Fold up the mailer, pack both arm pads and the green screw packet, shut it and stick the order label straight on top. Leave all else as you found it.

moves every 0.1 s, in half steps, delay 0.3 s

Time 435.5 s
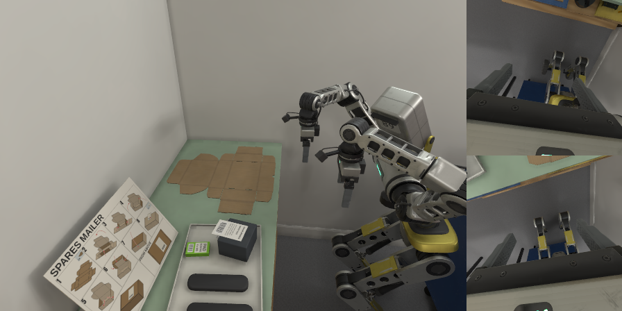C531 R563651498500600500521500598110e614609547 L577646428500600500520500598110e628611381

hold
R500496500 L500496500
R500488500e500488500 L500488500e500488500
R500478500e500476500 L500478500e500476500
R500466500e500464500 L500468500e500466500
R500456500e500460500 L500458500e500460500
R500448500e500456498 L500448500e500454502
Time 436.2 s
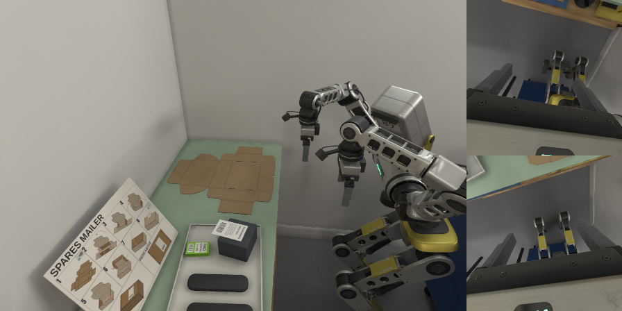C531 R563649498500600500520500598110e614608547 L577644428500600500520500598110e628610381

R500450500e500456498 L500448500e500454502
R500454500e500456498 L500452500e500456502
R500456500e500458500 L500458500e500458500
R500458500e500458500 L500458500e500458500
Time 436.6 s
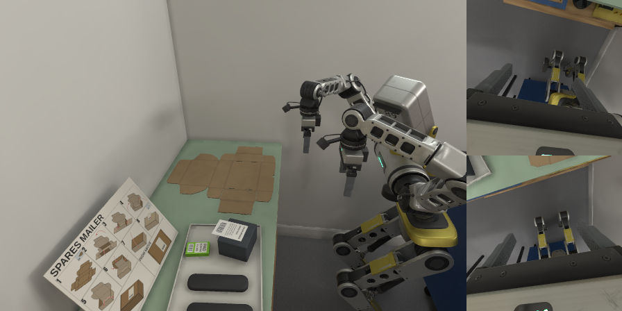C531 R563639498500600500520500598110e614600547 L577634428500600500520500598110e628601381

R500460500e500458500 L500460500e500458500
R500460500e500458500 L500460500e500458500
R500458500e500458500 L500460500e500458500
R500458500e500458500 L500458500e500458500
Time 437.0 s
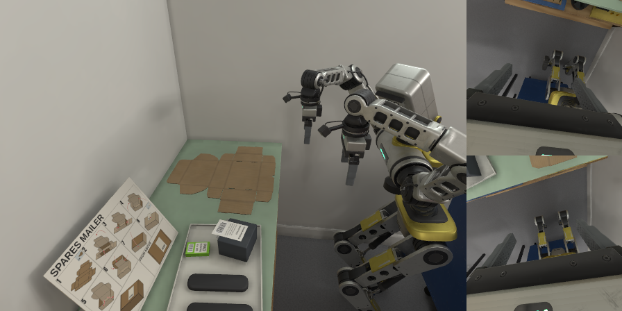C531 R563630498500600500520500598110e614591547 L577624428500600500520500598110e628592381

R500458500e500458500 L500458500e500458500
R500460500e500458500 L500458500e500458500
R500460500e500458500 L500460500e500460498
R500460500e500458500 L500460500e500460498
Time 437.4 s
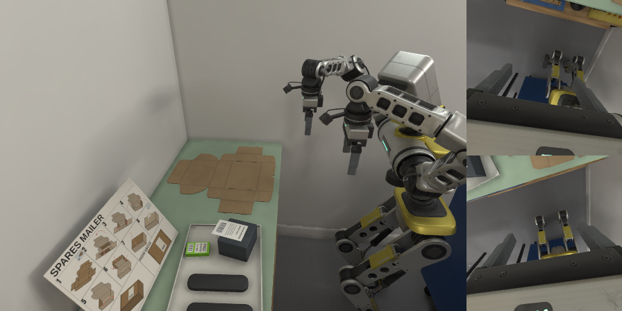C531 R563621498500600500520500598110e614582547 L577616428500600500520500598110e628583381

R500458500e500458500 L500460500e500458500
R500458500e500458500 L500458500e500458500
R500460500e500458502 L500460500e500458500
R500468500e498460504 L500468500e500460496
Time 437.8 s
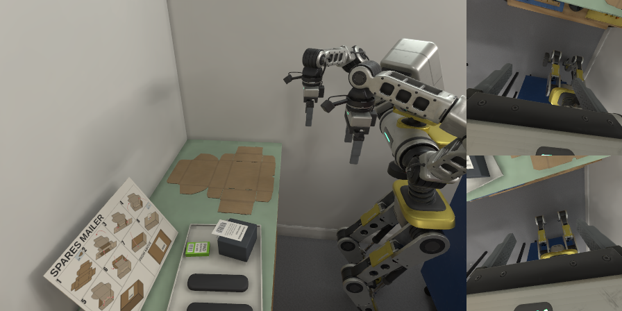C531 R563612498500600500520500598110e614573547 L577607428500600500520500598110e628574381

R500478500e498468504 L500478500e500470496
hold
hold
hold
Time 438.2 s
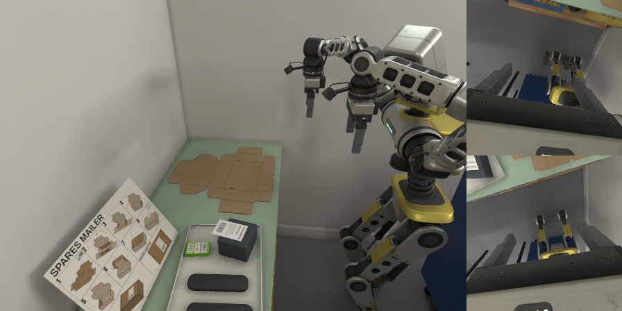C531 R563604498500600500521500598110e614564547 L577599428500600500520500598110e628565381

hold
R500498500
hold
hold
R501500494496502500500
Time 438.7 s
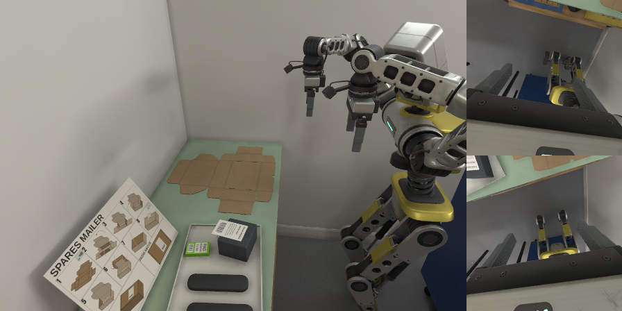C531 R563604498500600500521500598110e614562547 L577598428500600500520500598110e628563381

R500502486492506499500
R502502480486508500500
R501502474480512500500e505496509
R502500466476516499500e507494511
R503496457471520495500e505498511
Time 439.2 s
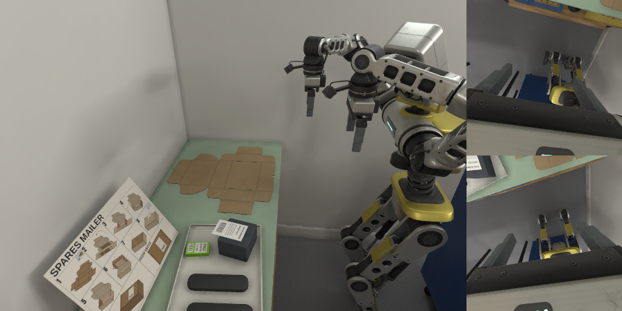C531 R563604497500600497522503597110e614562548 L577598428500600500520500598110e628563381

R504492451465524494500e506500517
R504488447461530493500e509500521
R505480443456534489500e509498523
R503472441452538484500e509500525
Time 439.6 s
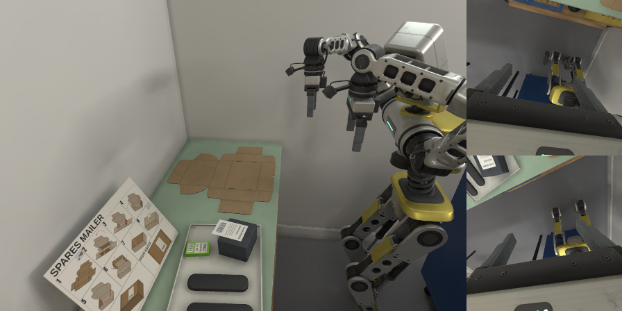C531 R564604489500598480533519592110e615561550 L577598428500600500520500598110e628563381

R499462442447544478500e509500527
R495452444445548474500e511502529
R490444451442552469500e512502531
R483436460439554461500e512502533
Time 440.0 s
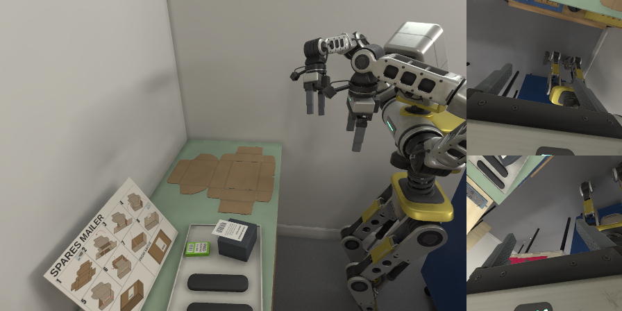C531 R564600477499587450557542571110e617561554 L577598428500600500520500598110e628563381

R473430473436558455500e512502533
R462430488433560447500e514504535
R454432503433562441500
R444436523432564437500
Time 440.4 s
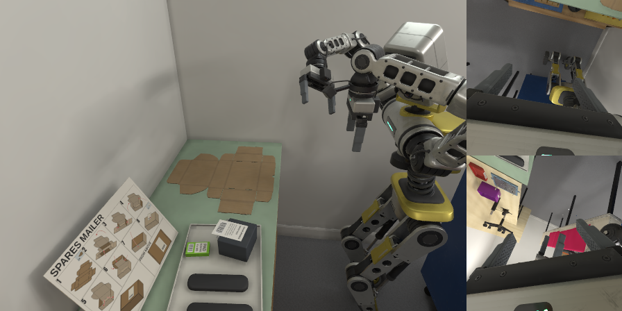C531 R562586466489555417589542516110e620561562 L577598428500600500520500598110e628563381

R437448544432566433500
R433466562429566430500
R431486581429568426500
R435510596429568424500
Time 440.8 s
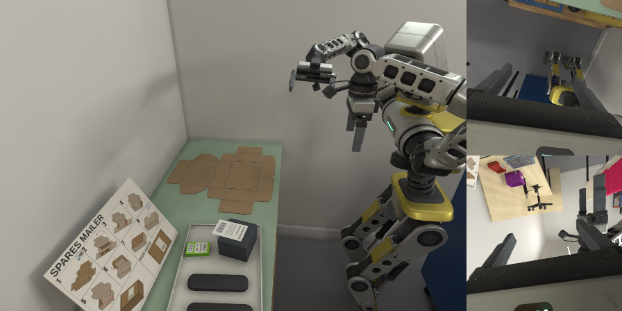C531 R551572468463520409592492461110e623563570 L577598428500600500520500598110e628563381

R444532607431568426500
R455558616433570425500e520512532
R472578622437572425500e520512530
R493596626437574425500e522510530
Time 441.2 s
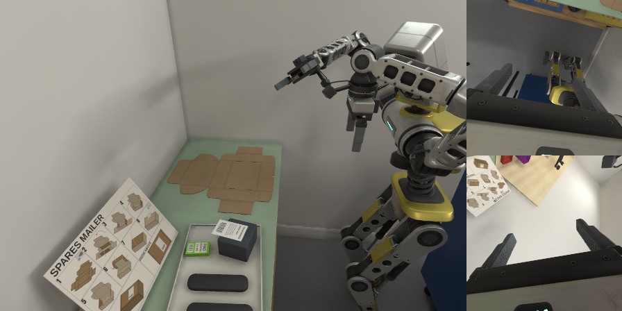C531 R538570483432507427551433446110e626564575 L577598428500600500520500598110e628563381

R512602623431578426500e523510527
R525598614430576432500e523510523
R534590599431574440500e523508522
R544582585435572445500e520506520
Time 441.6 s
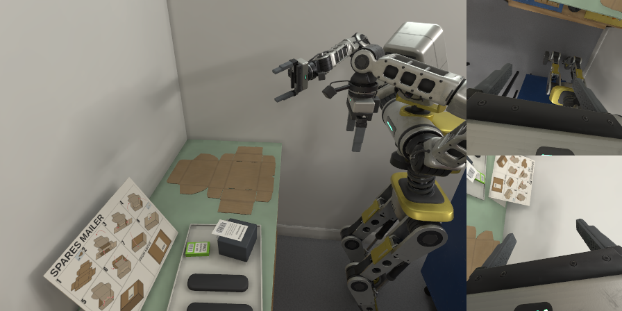C531 R532586509411526463480404481110e631567582 L577598428500600500520500598110e628563381

R553576574442570450500e518508518
R560570563448568454500e518508516
R563566553453566457500e516508514
R566560545459564460500
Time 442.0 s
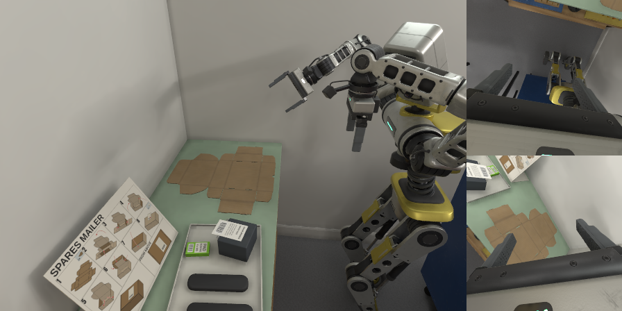C531 R540606531418556491447431549110e635569588 L577598428500600500520500598110e628563381

R567554536466560464500
R566546529472554467500
R561538523476548469500
R556530518481542472500
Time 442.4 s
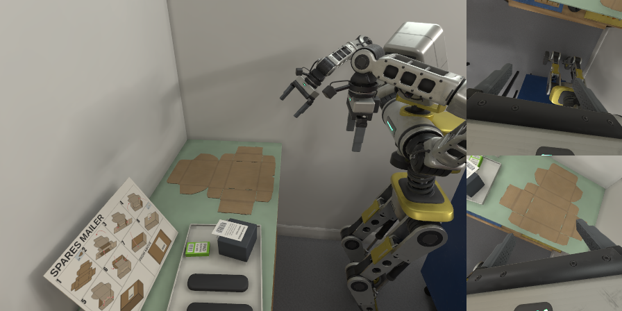C531 R553621543438579502467471590110e639571592 L577598428500600500520500598110e628563381

R552526512485536476500
R543520509489532479500
R535516506492526483500
R527510505493518489500
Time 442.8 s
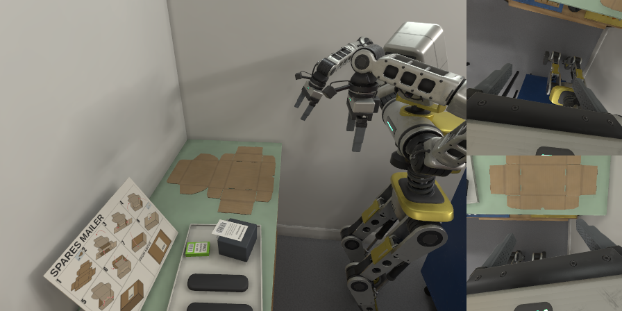C531 R568630549462592505502495600110e643574595 L577598428500600500520500598110e628563381

R519506504495512493500
R508504503
R502502500
hold
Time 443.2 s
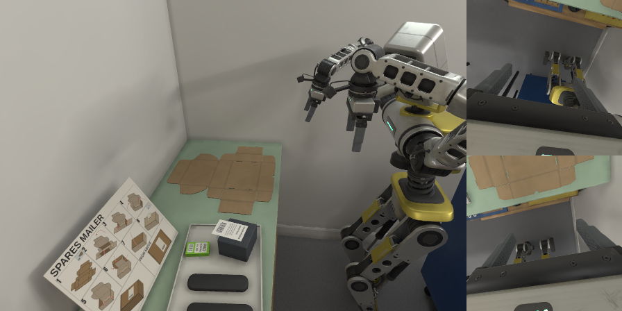C531 R575633550473596505518500598110e644574595 L577598428500600500520500598110e628563381

hold
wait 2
L500500500502498500500
L500502502506494499500
L498502504512488501500
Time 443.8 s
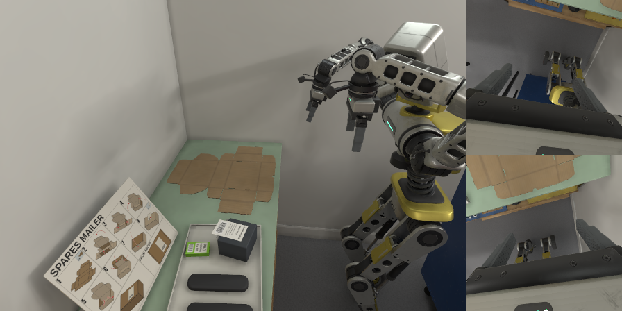C531 R576634550474596505520500598110e644574596 L577598428500600500520500598110e628563381

L499502508518482500500e513510486
L499502510526476499500e518514484
L497502512530472498500e518518478
L496500517536466496500e517524474
